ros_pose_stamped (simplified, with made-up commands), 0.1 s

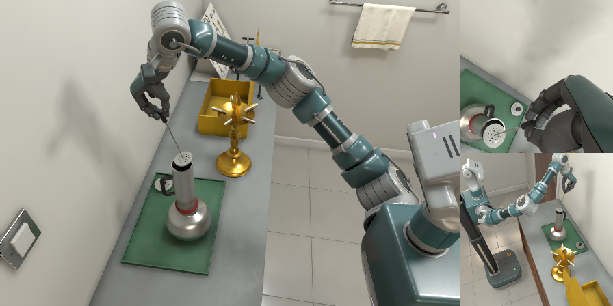R 601 -261 506, -28 -7 -96, 95 -17 -26, 4, tips 15 37 124, 23 57 125, 6 54 125, -10 43 57, -22 41 52. Base. Camera 410 342 992, 3 -71 -71, -100 -7 3
pose: {position: {x: 0.6011, y: -0.2614, z: 0.5063}, orientation: {x: -0.755, y: -0.640, z: 0.129, w: 0.064}}
gripper: {position: 0.0036}
thumb: {thumb_x: 0.0152, thumb_y: 0.0369, thumb_z: 0.1240}
index: {index_x: 0.0235, index_y: 0.0565, index_z: 0.1252}
middle: {middle_x: 0.0059, middle_y: 0.0544, middle_z: 0.1248}
ring: {ring_x: -0.0099, ring_y: 0.0428, ring_z: 0.0570}
little: {little_x: -0.0220, little_y: 0.0410, little_z: 0.0518}
base: {forward: 0.0000, left: 0.0000, turn_left: 0.000}

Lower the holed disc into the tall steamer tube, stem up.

pose: {position: {x: 0.6027, y: -0.2629, z: 0.4933}, orientation: {x: -0.755, y: -0.639, z: 0.129, w: 0.065}}
gripper: {position: 0.0000}
thumb: {thumb_x: 0.0152, thumb_y: 0.0427, thumb_z: 0.1221}
index: {index_x: 0.0228, index_y: 0.0524, index_z: 0.1239}
middle: {middle_x: 0.0065, middle_y: 0.0522, middle_z: 0.1235}
ring: {ring_x: -0.0099, ring_y: 0.0429, ring_z: 0.0570}
little: {little_x: -0.0214, little_y: 0.0417, little_z: 0.0511}
base: {forward: -0.0001, left: -0.0001, turn_left: 0.000}
